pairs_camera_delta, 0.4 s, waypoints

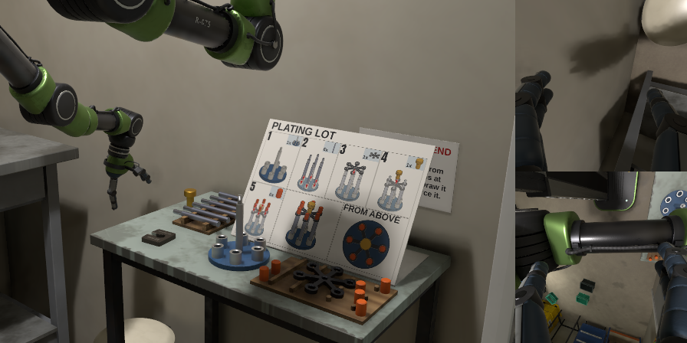R -114 -352 944, -20 98 1, 50 9 86, 126, tips 0 -75 146, 12 74 147, -12 74 147. L -394 60 1829, 13 72 68, -62 60 -51, 117, tips 0 67 148, 12 -67 149, -12 -67 149. Camera 1389, 3 -96 -28

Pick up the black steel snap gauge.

R: position x=-13 y=+5 z=+59 rotation rx=-42.3 ry=-17.2 rz=+20.3 thumb thumb_x=+0 thumb_y=+5 thumb_z=+2 index index_x=+0 index_y=-4 index_z=+1 middle middle_x=+0 middle_y=-4 middle_z=+1 | L: position x=+7 y=-7 z=-11 rotation rx=+0.9 ry=+10.2 rz=+6.8 grip=-5 thumb thumb_x=+0 thumb_y=-3 thumb_z=-3 index index_x=+0 index_y=+4 index_z=-2 middle middle_x=+0 middle_y=+4 middle_z=-2
